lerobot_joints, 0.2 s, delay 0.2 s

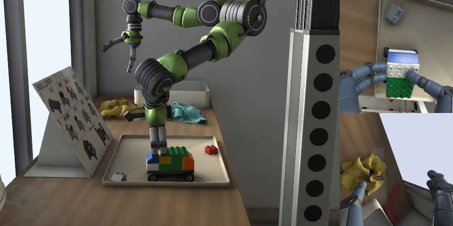R joints 18 17 83 6 -106 -4, 624 -368 254, 58 -5 -81, 78 -25 57, 126, tips 0 -75 146, 12 74 147, -12 74 147. L joints 40 13 58 32 -100 54, 408 421 78, -7 -5 -100, 10 -99 4, 35, tips 0 27 127, 12 -26 130, -12 -26 131. Torso joints 815. Base. Camera 360 1599 453, 2 -98 -22, -100 -2 1
{"right_j1.pos": 18.4, "right_j2.pos": 17.3, "right_j3.pos": 83.3, "right_j4.pos": 6.2, "right_j5.pos": -105.7, "right_j6.pos": -3.9, "right_grip.pos": 100, "right_thumb_x.pos": 0.0, "right_thumb_y.pos": -74.9, "right_thumb_z.pos": 145.6, "right_index_x.pos": 11.5, "right_index_y.pos": 73.7, "right_index_z.pos": 146.7, "right_middle_x.pos": -11.5, "right_middle_y.pos": 73.7, "right_middle_z.pos": 146.7, "left_j1.pos": 40.1, "left_j2.pos": 13.4, "left_j3.pos": 58.4, "left_j4.pos": 32.4, "left_j5.pos": -100.1, "left_j6.pos": 54.4, "left_grip.pos": 28, "left_thumb_x.pos": 0.0, "left_thumb_y.pos": 26.8, "left_thumb_z.pos": 126.6, "left_index_x.pos": 11.5, "left_index_y.pos": -25.8, "left_index_z.pos": 130.2, "left_middle_x.pos": -11.5, "left_middle_y.pos": -25.7, "left_middle_z.pos": 131.1, "t1.pos": 815.2, "forward.pos": 0.0, "left.pos": 0.0, "turn_left.pos": 0.0}

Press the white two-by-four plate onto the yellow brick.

{"right_j1.pos": 18.4, "right_j2.pos": 17.3, "right_j3.pos": 83.3, "right_j4.pos": 6.2, "right_j5.pos": -105.7, "right_j6.pos": -3.9, "right_grip.pos": 100, "right_thumb_x.pos": 0.0, "right_thumb_y.pos": -74.8, "right_thumb_z.pos": 145.6, "right_index_x.pos": 11.5, "right_index_y.pos": 73.6, "right_index_z.pos": 146.8, "right_middle_x.pos": -11.5, "right_middle_y.pos": 73.6, "right_middle_z.pos": 146.8, "left_j1.pos": 40.1, "left_j2.pos": 12.8, "left_j3.pos": 60.3, "left_j4.pos": 32.5, "left_j5.pos": -101.2, "left_j6.pos": 55.2, "left_grip.pos": 29, "left_thumb_x.pos": 0.0, "left_thumb_y.pos": 28.7, "left_thumb_z.pos": 127.6, "left_index_x.pos": 11.5, "left_index_y.pos": -26.0, "left_index_z.pos": 130.1, "left_middle_x.pos": -11.5, "left_middle_y.pos": -25.2, "left_middle_z.pos": 131.0, "t1.pos": 815.2, "forward.pos": 0.0, "left.pos": 0.0, "turn_left.pos": 0.0}
